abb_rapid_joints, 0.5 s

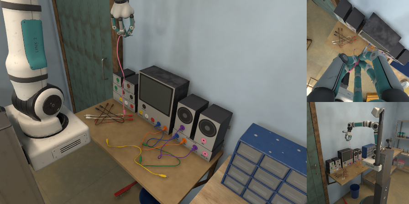R joints -17 0 95 0 70 125, 548 147 590, 24 7 -97, -29 -95 -14, 8, tips 0 -11 146, 18 -6 145, 5 8 146, -9 12 145, -15 -6 145. Torso joints 894. Base. Camera -96 -623 853, 63 55 -55, 69 -72 7
MoveAbsJ [-16.6,0.1,95.4,0.1,70.1,124.5], vmax, fine, tool0;
g_MoveTo 7.8;
Set_thumb [0.0,-11.1,146.0];
Set_index [17.8,-6.0,144.8];
Set_middle [5.4,8.1,145.7];
Set_ring [-8.9,11.8,145.3];
Set_little [-14.7,-5.5,145.3];
Set_torso [893.5];
Set_base [0.0,0.0,0.0];

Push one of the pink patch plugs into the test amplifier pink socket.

g_MoveTo 0.0;
Set_thumb [-1.0,3.3,136.9];
Set_index [5.7,-1.0,137.7];
Set_middle [-6.7,-7.1,132.6];
Set_ring [-0.8,-6.2,133.2];
Set_little [2.5,3.6,133.2];
Set_base [0.1,0.0,0.0];
